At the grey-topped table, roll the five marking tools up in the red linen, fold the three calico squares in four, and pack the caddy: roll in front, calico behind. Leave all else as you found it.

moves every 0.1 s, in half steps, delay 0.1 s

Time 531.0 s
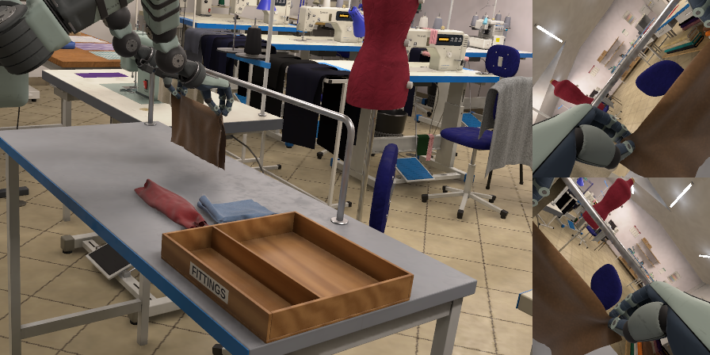C517 R483592664527594521575466556000t512536604i517546606m503545604r490540602e451505593 L454590706528594520423535446000t513464602i517453604m504454604r489456602e378501690

R487534489 L485534490
R477532484 L477530484
R474526481 L472524479
R472526479498500500500 L470524479
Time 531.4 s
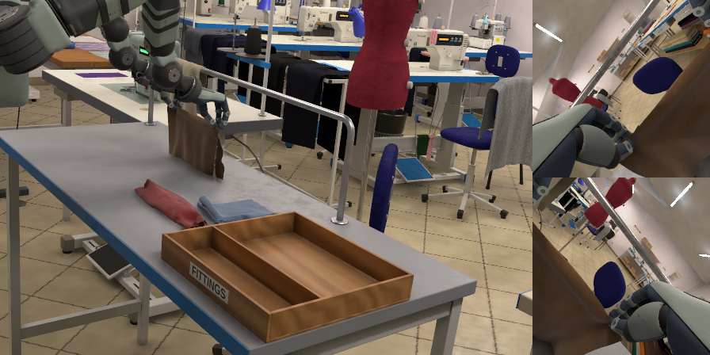C517 R480600662527594521575466556000t512536604i517546606m503545604r490540602e452508596 L451598704528594520423535446000t513464602i517453604m504454604r489456602e381504691

R474526479 L472524481498500502500
R474526481498500502500 L474526481
R474528481498500504500 L474528481498500502500
R476528482498500504500e510520505 L476528482498500504500
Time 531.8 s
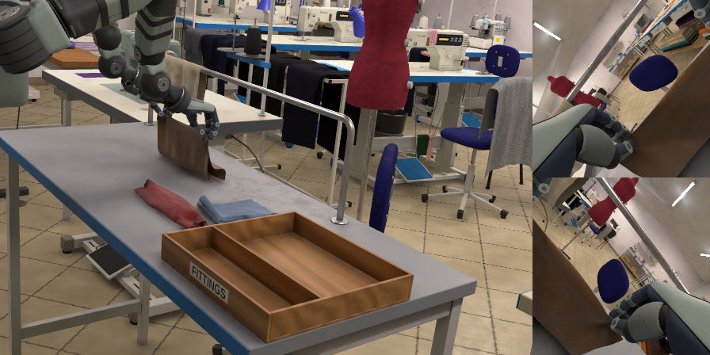C517 R474606658526594520575467557000t512536604i517546606m503545604r490540602e452511598 L445604700527594519423533446000t513464602i517453604m504454604r489456602e383507690

R476530480498500504500 L476528482498500504500
R478528482498500502500 L476528482498500504500
R476528482496500504500 L474528481498500504500
R474528481 L473528483498500504500
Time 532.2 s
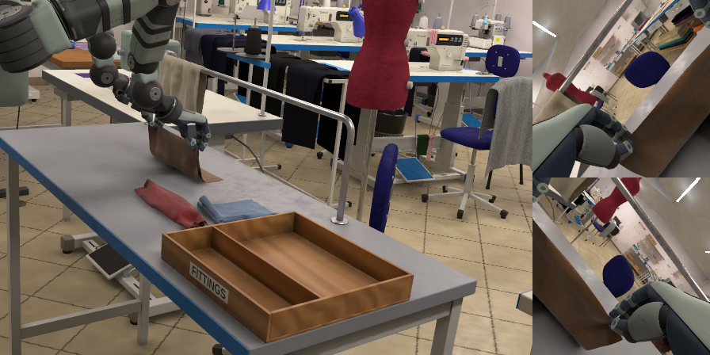C517 R469612654524595518576470557000t512536604i517546606m503545604r490540602e454515600 L440610697525595517422530445000t513464602i517453604m504454604r489456602e386510690

R474530481498500504500 L473528483497500506500
R475528484495500506500 L476528482497500506500
R476528482495500506500 L476526482495500506500
R476528482495500506500 L476526482495500506500
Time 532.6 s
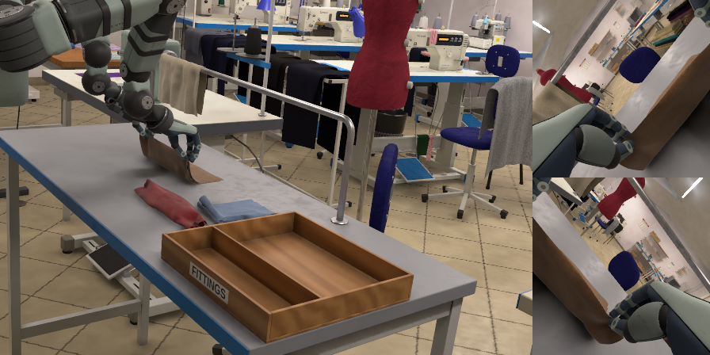C517 R464619650520597515577475558000t512537604i517546606m503545604r490540602e454519602 L435617693521597515421526445000t514464602i517453604m504454604r489456602e388514690

R476528482493500507500 L474528481495500508500
R477526484493500507500 L476528482495500508500
R477526486495500506500 L479524484495498508500
R481524486495500506500 L481522486495500506500e501520508
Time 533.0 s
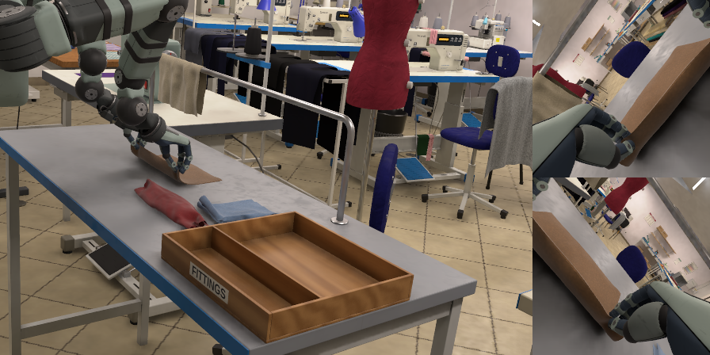C517 R459625646515598511578481559000t512537604i517546606m503545604r490540602e454523604 L430623689516598512420520444000t514464602i517453605m504454604r489456602e390518690

R485520489495500506500 L485518489496500504500
R487516491 L487516493498500504500
R491510493498500502500 L491512493498500504500
R492508495498500502500 L492508495
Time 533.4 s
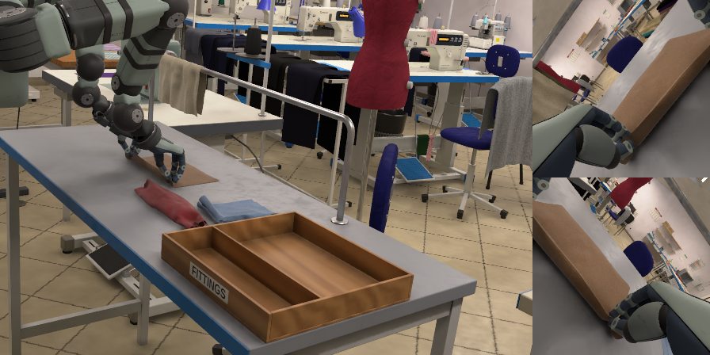C517 R456629644512599509579485560000t512537604i517546606m503545604r490540602e454525605 L427627687512599509419515443000t514464602i517453605m504454604r489456602e390521691

hold
hold
L498500498
hold
Rt502508497 L498500498500500502500
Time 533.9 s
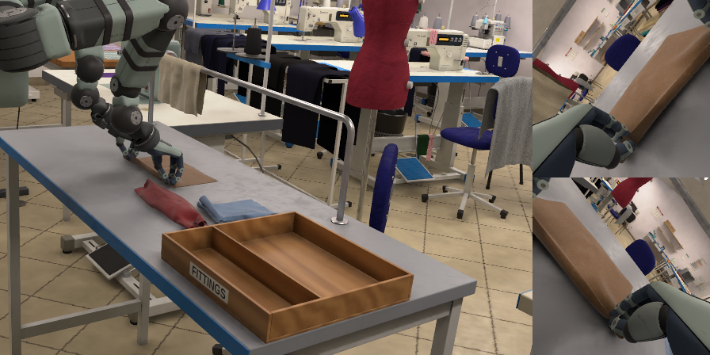C517 R456630644511599508579486560000t512536604i517546606m503545604r490540602e454526605 L426628687512599508419515443000t514464602i517453605m504454604r489456602e390521691

R498498498500500502500t501505498i500494498m500499500r499501500 L498498498
R496498498t501499500i500498499m500501501r499505500 L498498498498500502500
R496498496498500504500t501493501i500503500m500504501r500508500 L498496498498500504500t500498499i500503499m499500500r500499500
R494496497497500506500t500495501i500501500m500502501r500506500 L496496498498500504500t499504501i500499500m499497501r500495500
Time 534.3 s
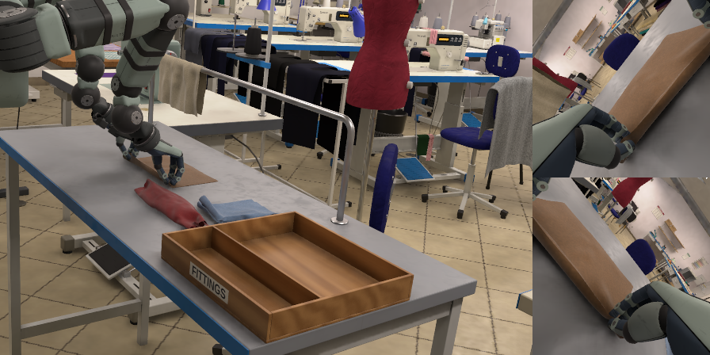C517 R455630644510599507579488560000t512535604i518546605m503546605r489544602e455525604 L426628687510599507419512443000t514464602i517453605m504454604r489456602e390520691

R494496497497500506500t500492501i500505500m500505500r500507500 L496496496498500504500t499509502i500495501m500494501r500492500
R494496495496500504500t500497500i500502500m500501500r500503500 L496496496495500506500t499508502m500496501
R493494493493500505500t500495500i500504500m500504500r500505500 L494494495493500507500t500509502i500493501m500494501r500493500
R490490495493500509500t500499500i500501500m500501500r500501500 L494490495493500509500t500503500i500498500m500498500r500497500
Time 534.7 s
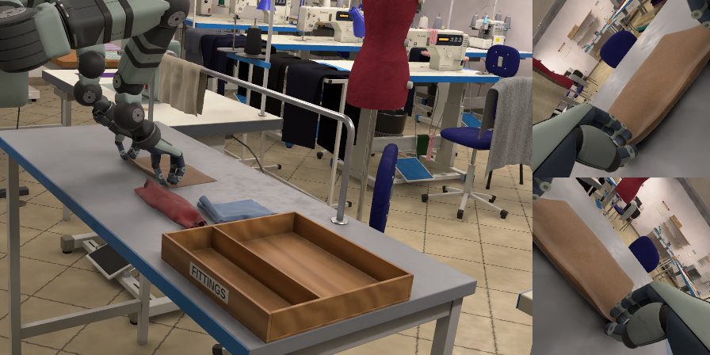C517 R454629643506600504580493560009t512528604i518550605m503550605r489550602e455523603 L425627686505600504418507443012t512473604i517448605m503448605r489448602e388518692

R492484495495500510500t500496500i500504500m500504500r500504500 L494486495495500510500t500505500i500496500m500496500r500495500
R494480495495500508500t500499500i500501500m500501500r500501500 L494482495495500508500t500501500i501500500m500499500r500499500
R496480498t500496500i500504500m500505500r500505500 L496480496497500506500t500504500i500496500m500496500r500497500
R498480500498500502500t500499500i500501500m500501500r500501500 L500478500t500501500i500499500m500499500r500499500
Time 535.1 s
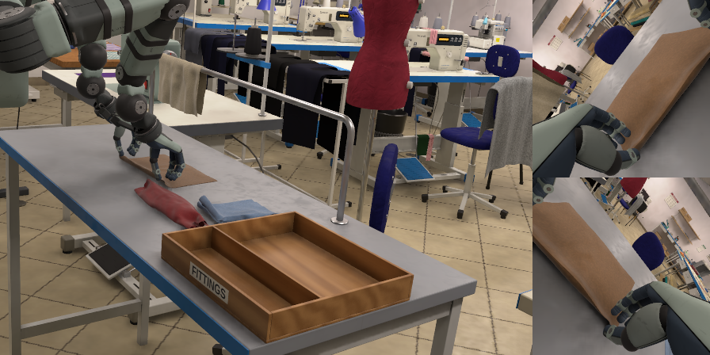C517 R453626642500600500580500560015t512526604i518553605m503553605r489553602e455519600 L425624685500600500418500442018t513476604i518446605m503445605r489445602e386514692

R500480500t500496500i500504500m500504500r500504500 L500478502t500503500i500496500m500497500r500497500
R502480502t500496500i500504500m500504500r500504500 L500480502i500498500
R500488502 L500488500
R498494500
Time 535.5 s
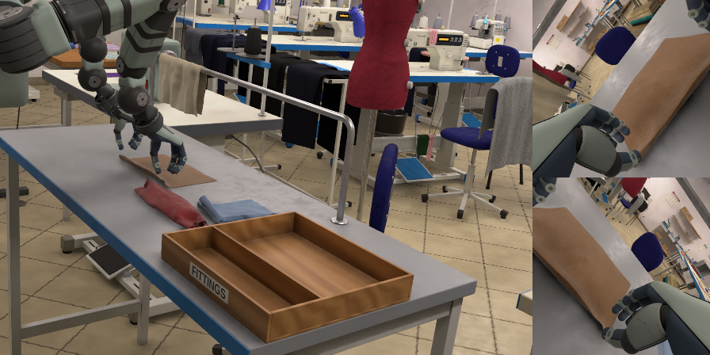C517 R454622642500600500580500560023t512521604i518557605m503557605r489558602e455516599 L425620686499600500418500442023t512479604i518442605m503442605r489442602e384511692

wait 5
R498498500
hold
hold
R501498506500492500500i500501500 L500498498500506500500t500501500i500499500r500499500
R505496515500484500500t500499500m500501500r500501500 L502496496500512500500m500499500
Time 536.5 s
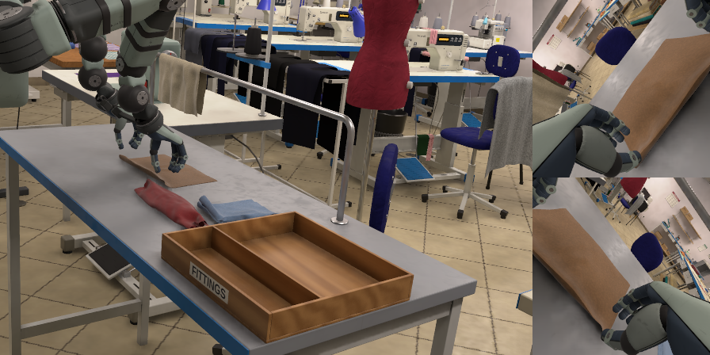C517 R454622643500600500579500561025t512521604i518558605m503558605r489559602e455516598 L425620685499600500418499443024t512479604i518442605m503442605r489442602e384511692

R508492521500474500500 L504494496500520498500t500502500
R507490527500466500500t500498500i500501500 L505492494498526498500i500499500r500499500
R509490531502464500500i500502500m500502500r500501500 L505492492498528500500i500499500m500499500r500499500
R511490531502464500500 L505492492500528500500t500501500i500499500m500498500r500499500
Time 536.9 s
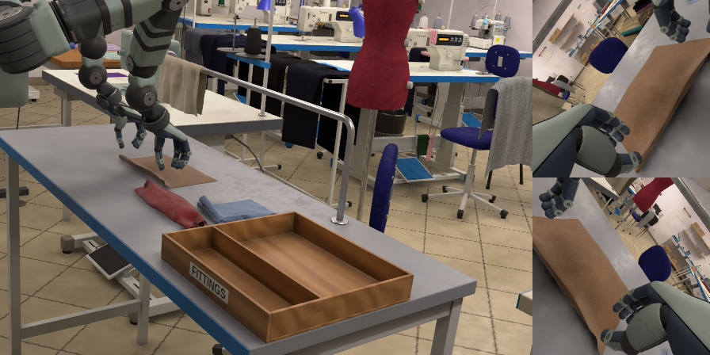C517 R456621648500600500565501576027t512520604i518559605m503559605r489560602e458515592 L426619685500600500410500457026t512480604i518441605m503441605r489441602e379510697

R511490531500462500500t501498500i500502500r500502500e514510475 L507492495500528498500t500501500i500499500r500499500
R511490529500464500500 L507492493500528498500i500499500r500499500
R509492527502466500500t500498500i500501500m500501500r500502500 L507492493500530500500t500502500i500498500m500499500r500498500
R508492525502470498500i500501500 L507492493498532500500m500499500
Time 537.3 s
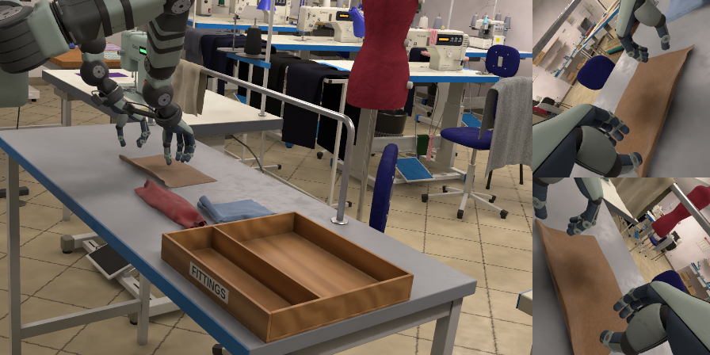C517 R458619655499600500543500590031t513518604i518561605m503561605r489562602e460516588 L428618683500600500403500477029t512481604i518440605m503440605r489440602e375510701

R506494523500472498500t500498500i500501500m500502500 L509492491498536498500t500502500i500498500m500498500r500498500
R502496522500472500500i500501500r500501500 L509494489500536498500m500499500
R502496522500472500500i500501500 L509496489500536500500t500502500i500499500m500498500r500499500
R502498520500472500500t500499500i500501500m500501500r500501500 L511498487500536500500i500499500r500499500
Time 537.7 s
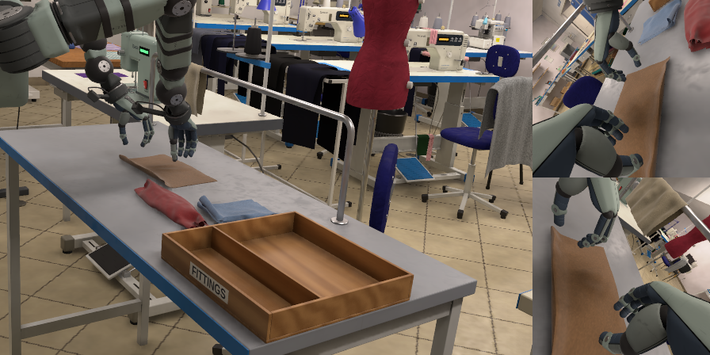C517 R460619660500600500523500597034t513516604i518562605m503562605r489563602e460517588 L430617682500600500400500503032t512483604i518438605m503438605r489437602e372510704

R500500520500472500500i500501500 L511498485500536500500i500499500r500499500
R500502522500472500500t500499500i500501500m500501500r500501500 L511500485500536500500t501501500i500499500m500499500r500499500
R498502524500470500500 L512502483498536500500t501501500i500499500r500499500
R496502524500470500500t500499500i500501500r500501500 L514504483498536500500t500502500i500499500m500499500r500499500
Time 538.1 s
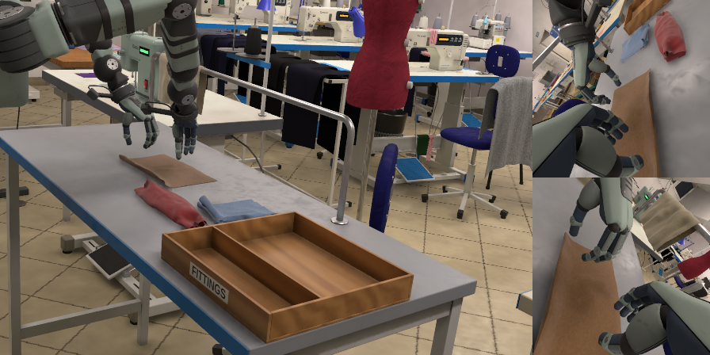C517 R460619665500600500501500600035t512515604i518563605m503563605r489564602e460520591 L433617679500600500405500530035t512484604i518437605m503437605r489436602e373512704

R496504524500468500500 L514506481500536500500
R494506525500468500500t500499500i500501500m500501500r500501500 L514508481500534500500i500499500m500499500r500499500
R494506525502466500500 L514508481500534500500
R494508525500464500500t500499500i500501500r500501500 L514506481500534500500i500499500r500499500
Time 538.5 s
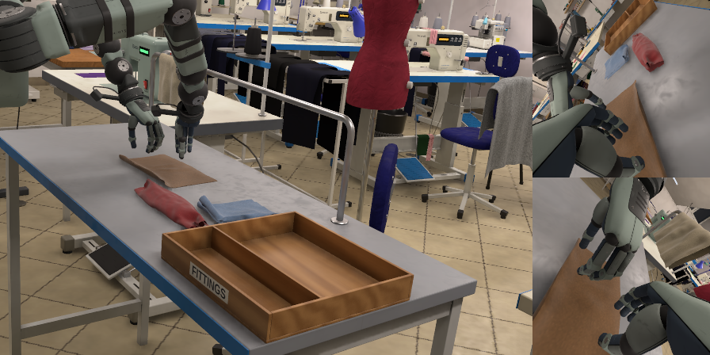C517 R459620671500600499477501597037t512515604i518564605m503564605r489564602e459524597 L436619675499600500416500554037t512486604i518436606m503436605r489436602e377515703

R493508527500464500500 L514506481500532500500
R493508527500466500500t500499500m501501500 L514508481500532500500t500501500m500499500
R494506524500470500500 L512506483500528498500
R494504518500474500500 L510504485500524498500
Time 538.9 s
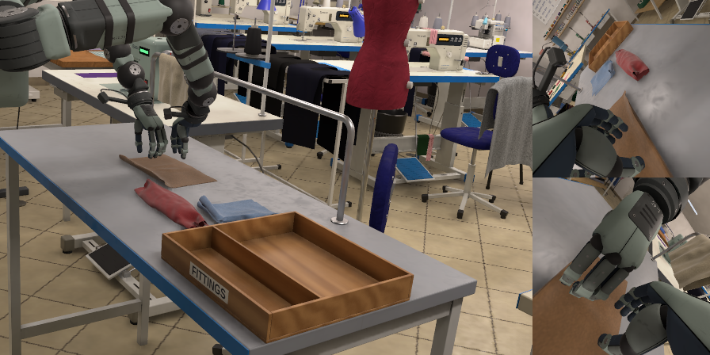C517 R458622677500600499452501588038t512514604i518565605m503565605r489565602e456530604 L440620671499600500432499573038t512486604i518435605m503435605r489435602e382518700

R495502512500480500500 L505504488500518500500
R497502508500488500500 L503502492500512500500
R498500504500494500500
hold
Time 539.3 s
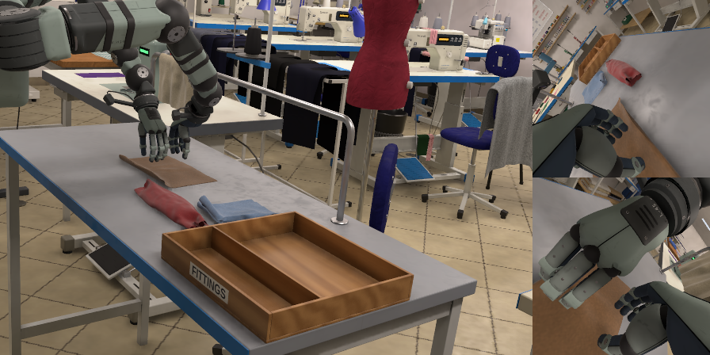C517 R458623680500600499441501581039t512514604i518565605m504565605r489565602e455533607 L441621669500600500441499581039t512487604i518435605m503434605r489435602e384520698

L498498498
hold
L498500498
R498504500 L500504498
R498510500 L500510500
